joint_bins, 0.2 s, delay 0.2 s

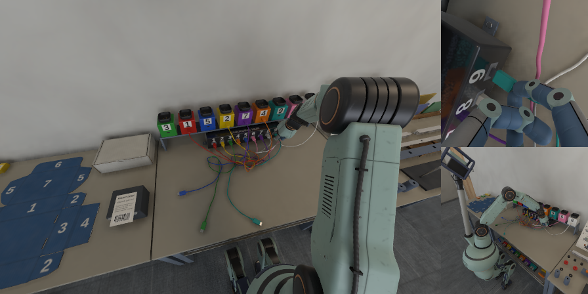R joints 28 32 91 27 26 136, 564 -271 54, 40 -8 -91, -91 5 -40, 13, tips 0 28 102, 7 3 145, -6 4 145. Torso joints 146. Base. Camera 60 192 644, 64 -16 -75, -24 -97 0

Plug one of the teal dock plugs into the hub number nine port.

127 129 124 125 130 132 0 128 128 128 128 128 128 128 128 128 128 128 128 128
